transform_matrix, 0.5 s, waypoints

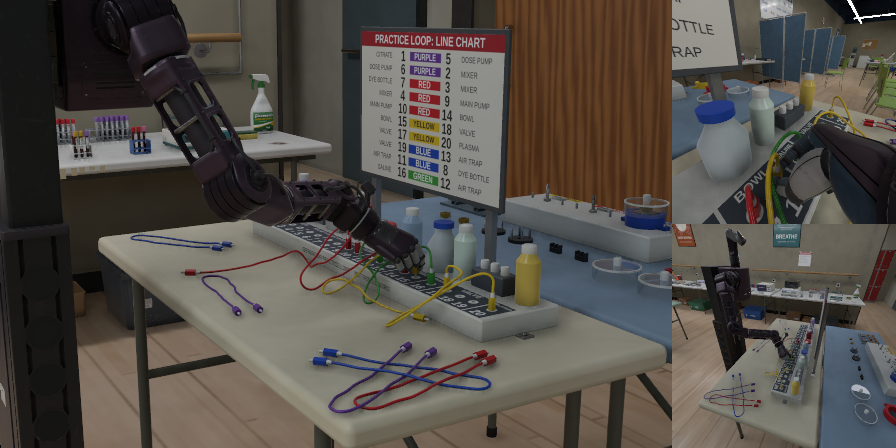R 553 -239 65, 59 19 -78, 31 -95 1, 2, tips 12 29 104, 13 49 105, 6 38 52, -9 36 47, -18 35 43. Base. Camera -391 -1607 526, 48 85 -22, 87 -49 0
matrix: 0.744 0.311 0.591 0.553 0.249 -0.951 0.186 -0.239 0.620 0.008 -0.785 0.065; gripper: 0.002; thumb: 0.012 0.029 0.104; index: 0.013 0.049 0.105; middle: 0.006 0.038 0.052; ring: -0.009 0.036 0.047; little: -0.018 0.035 0.043
base: 0.000 0.000 0.000

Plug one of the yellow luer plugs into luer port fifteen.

matrix: 0.745 0.311 0.590 0.554 0.248 -0.951 0.187 -0.238 0.619 0.008 -0.785 0.056; gripper: 0.000; thumb: 0.014 0.043 0.099; index: 0.016 0.035 0.099; middle: 0.006 0.038 0.053
